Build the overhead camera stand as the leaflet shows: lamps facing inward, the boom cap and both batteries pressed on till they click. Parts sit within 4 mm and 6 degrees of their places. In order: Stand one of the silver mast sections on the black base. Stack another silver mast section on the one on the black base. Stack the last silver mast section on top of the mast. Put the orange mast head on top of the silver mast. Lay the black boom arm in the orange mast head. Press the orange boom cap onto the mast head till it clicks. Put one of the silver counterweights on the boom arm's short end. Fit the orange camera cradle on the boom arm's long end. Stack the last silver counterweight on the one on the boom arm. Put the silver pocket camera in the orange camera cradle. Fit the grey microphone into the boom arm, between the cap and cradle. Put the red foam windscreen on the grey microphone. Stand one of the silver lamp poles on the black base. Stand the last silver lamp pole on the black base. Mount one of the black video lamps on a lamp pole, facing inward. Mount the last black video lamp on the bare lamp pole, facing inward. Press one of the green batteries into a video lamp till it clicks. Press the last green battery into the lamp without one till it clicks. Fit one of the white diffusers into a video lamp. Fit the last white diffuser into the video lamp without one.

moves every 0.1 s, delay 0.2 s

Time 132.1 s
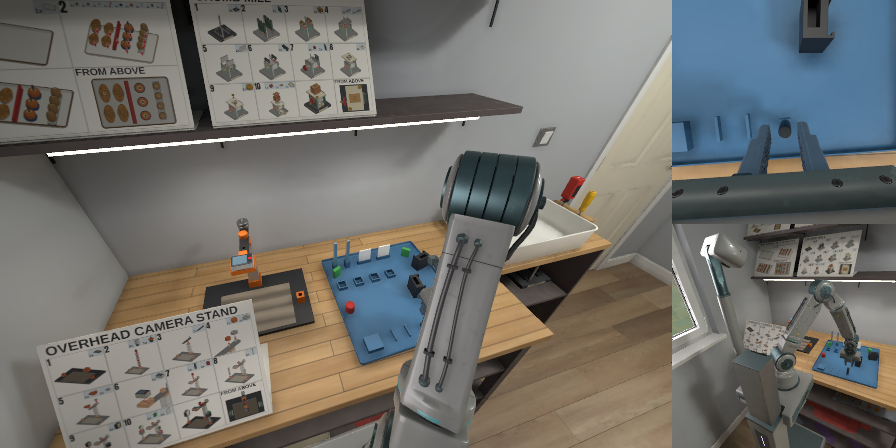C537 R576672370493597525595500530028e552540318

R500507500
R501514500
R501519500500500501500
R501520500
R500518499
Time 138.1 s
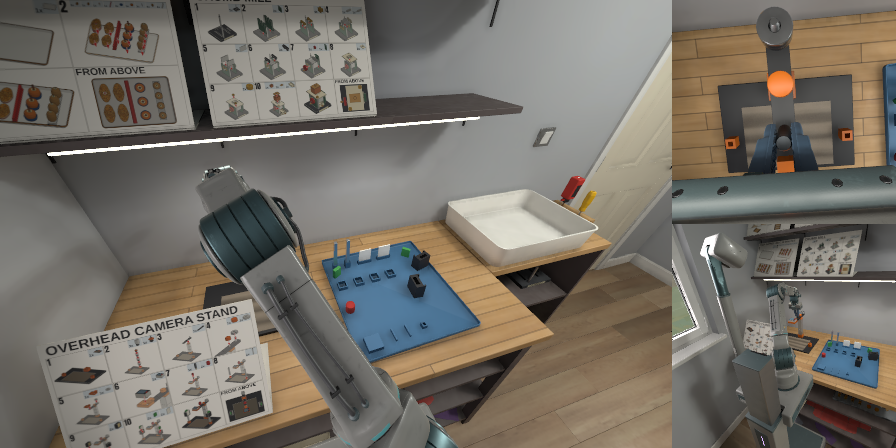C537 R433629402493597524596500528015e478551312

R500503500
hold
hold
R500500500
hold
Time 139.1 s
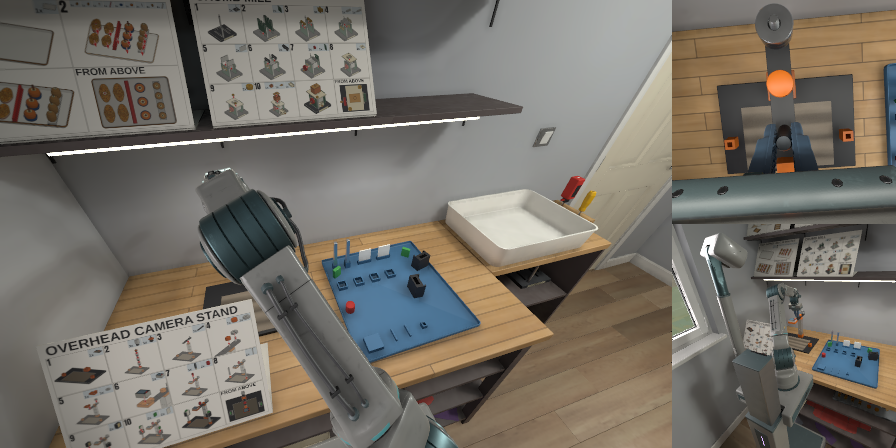C537 R433630402493597525596500528027e478551312

hold
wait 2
R501488500
R503476500500501500500
R512467498501506501500
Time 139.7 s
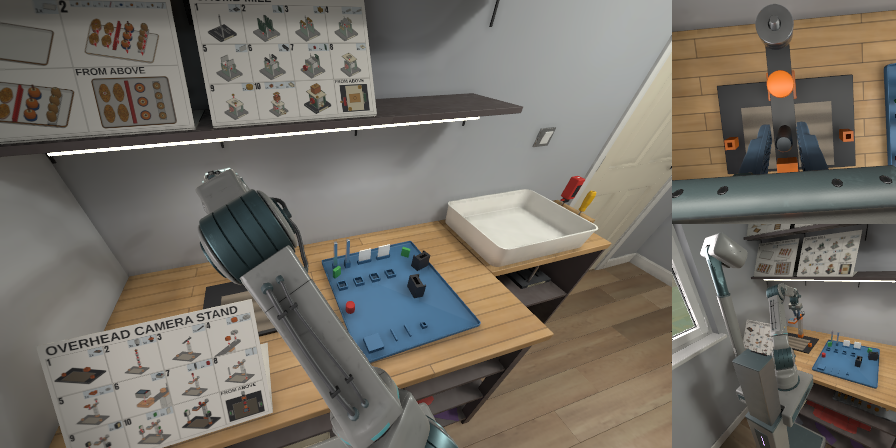C537 R433630402493597524596500528027e478551311

R525469496502511501504
R540489493504517500500
R550513492504522500500
R553527491504524500500
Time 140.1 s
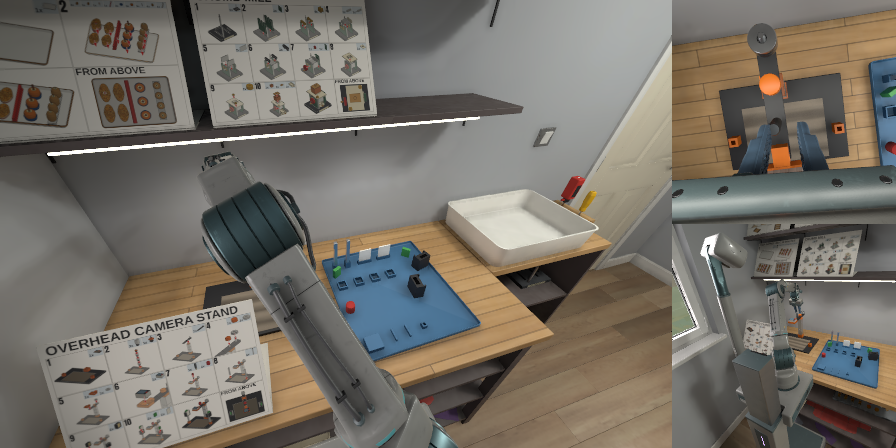C537 R443618400496596529599500512031e483544305

R554530491505524500505
R554530490505523499500
R554530490504523498500e492500489
R554530490504524498500
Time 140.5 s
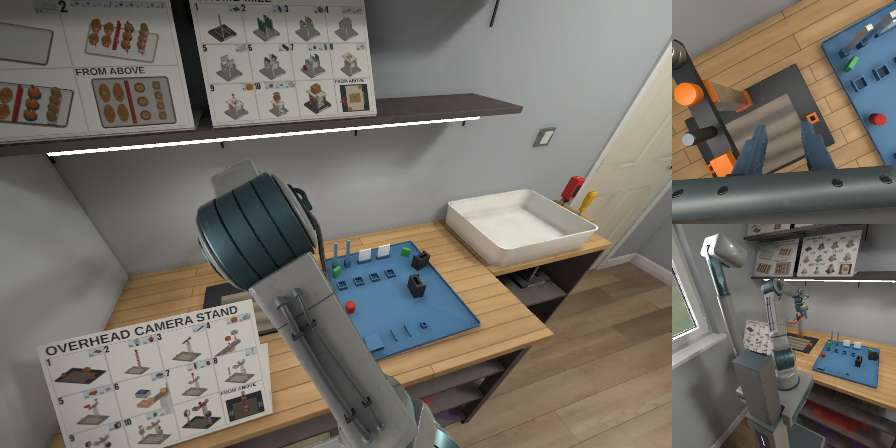C537 R464628397506594535598501481036e486539298

R553530489504524498505
R554530489504524497500
R554530489503524497500
R552530489503523496500
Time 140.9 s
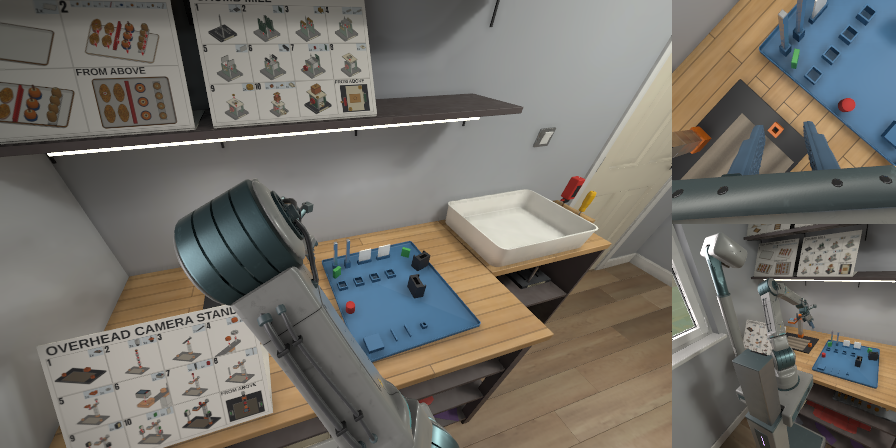C537 R487642392521591536585501447041e480542297

R550532490503522496504
R543536491502518497500
R534539493502514498500
R523541495501510498500
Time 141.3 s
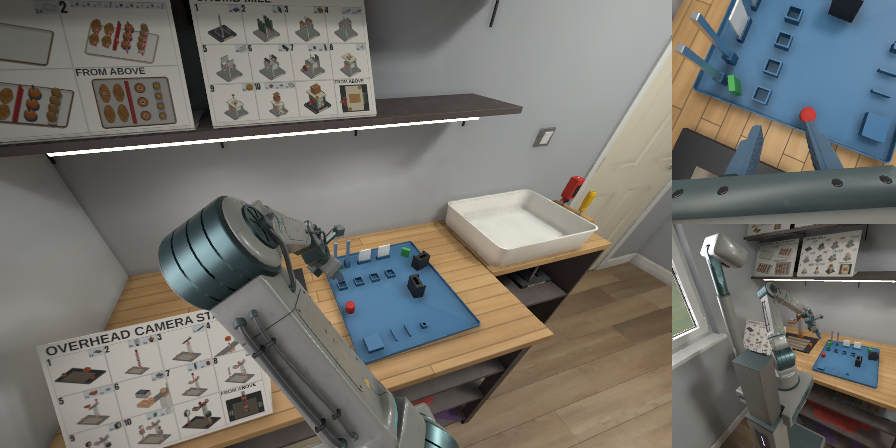C537 R510655388537588530562500422045e473551303

R513541496500506499500
R506535499500503499500
R502526500
R500514500
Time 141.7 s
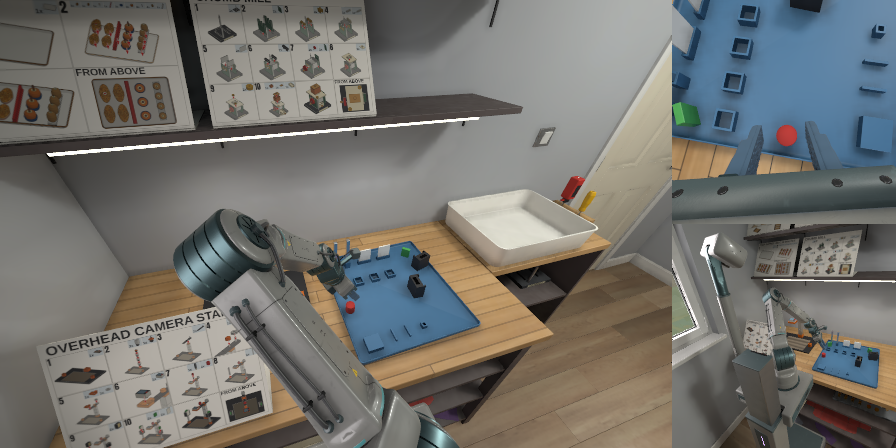C537 R519673386543587525552500414045e468561313

hold
R500500499
hold
hold
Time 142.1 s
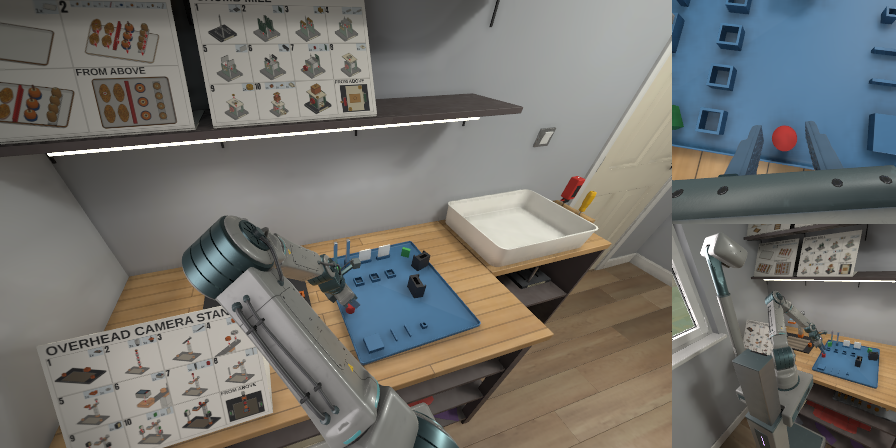C537 R519679386543587525551500414045e467564315

hold
R499510501
R497519501
R498522501
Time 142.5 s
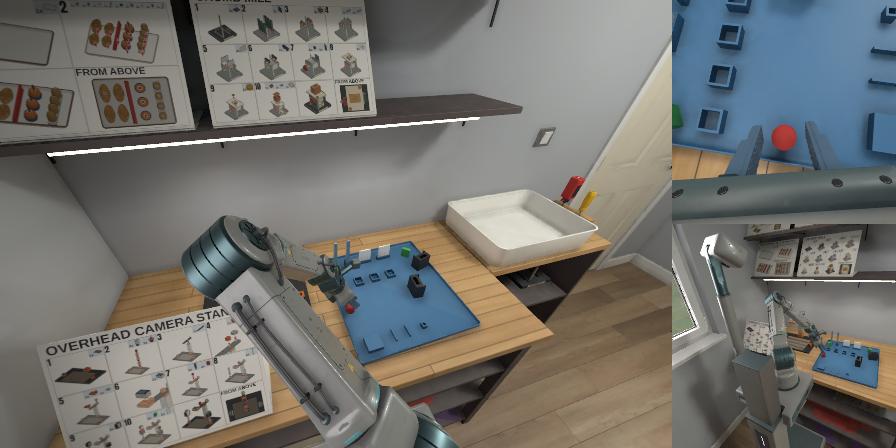C537 R519679386543587526551500414045e467565316

R499519500
R500511499
R500504500
hold
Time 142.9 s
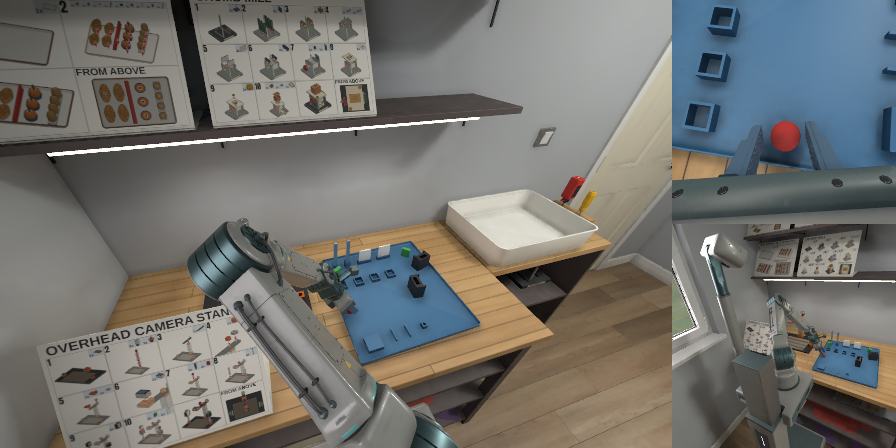C537 R518688386543587525551499414045e466570319

R500500500501500500485
hold
hold
hold
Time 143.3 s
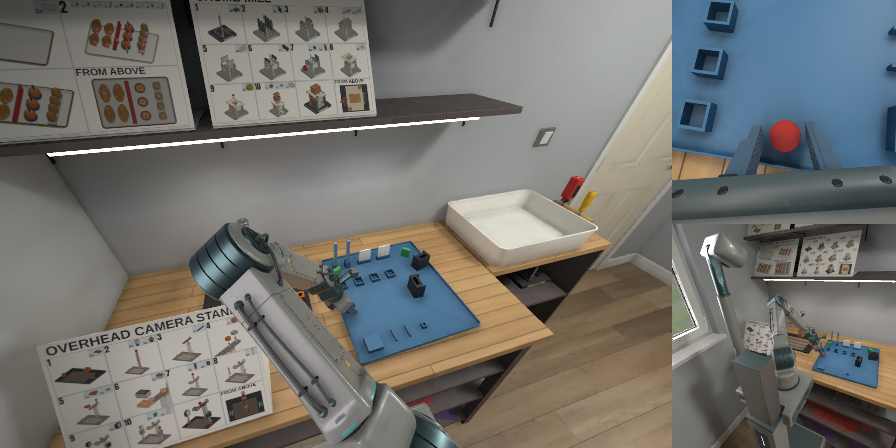C537 R518688386543586526551500414031e465570319

hold
R500499500500500500497
R500499500500500500496
R500500500500500500490
hold
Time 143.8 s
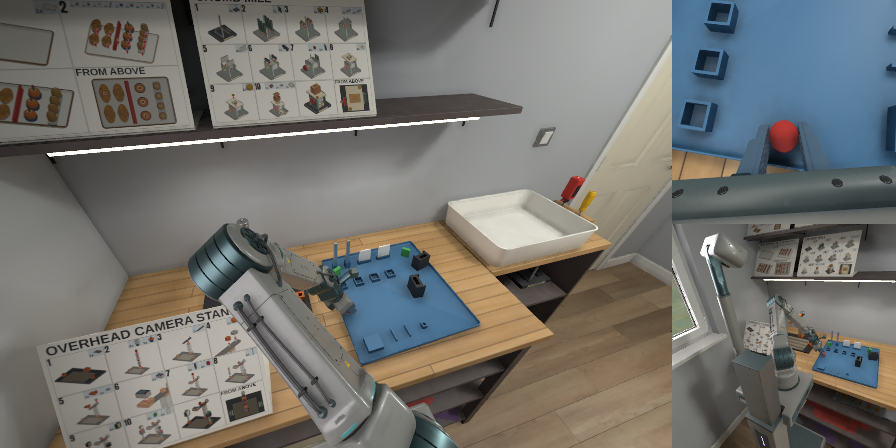C537 R518688386543586526551500414028e465570319

R500500500500500501503
hold
hold
hold
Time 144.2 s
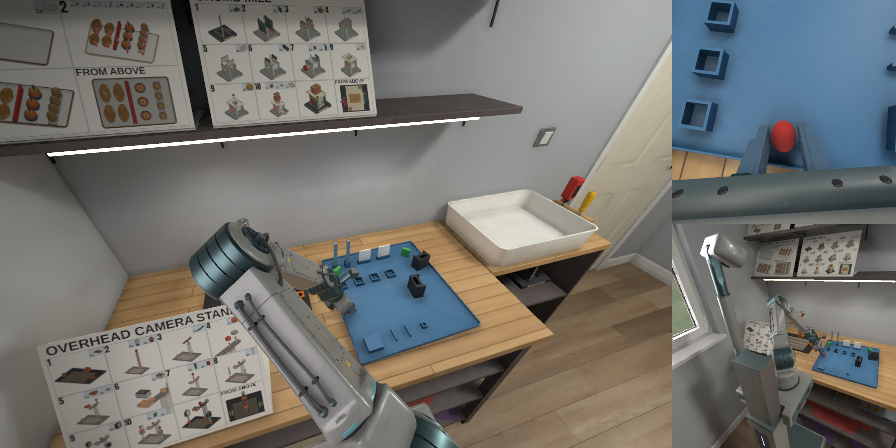C537 R518688386542587526551501414029e466570320

R500500500
hold
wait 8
R500487500
R498473501500499500500
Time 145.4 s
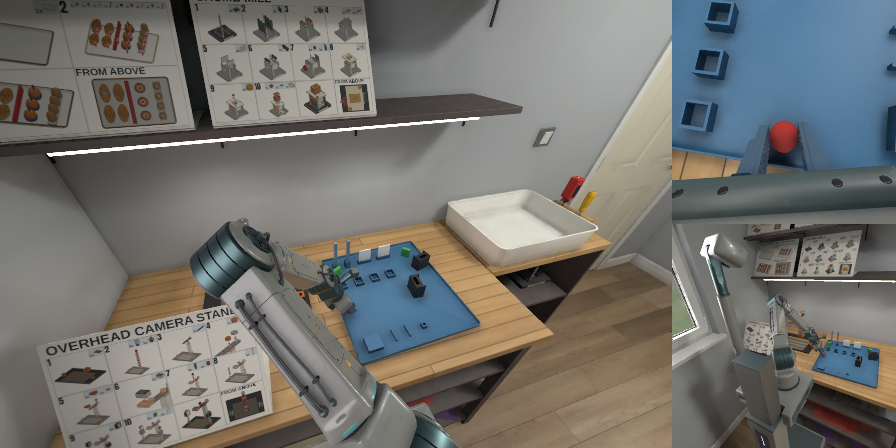C537 R518688386543587526551501414029e466570320

R490461504500496500500
R480455508500492500500
R467455514500487500500
R459459518500484500500
